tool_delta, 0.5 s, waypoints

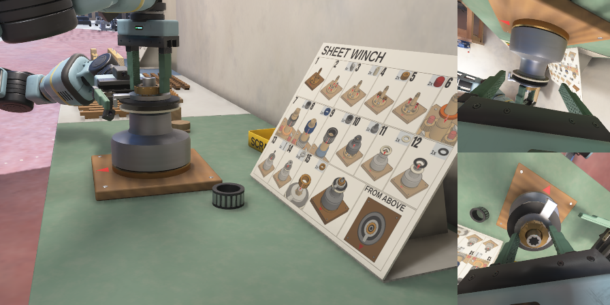R -150 126 908, 0 100 0, -86 0 51, 62. L -199 175 1000, 47 20 -86, 88 0 48, 110. Base. Camera 1110, 0 27 96, 100 -1 0

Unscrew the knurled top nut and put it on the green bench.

R501500500499500547501 L500500500 B500500500
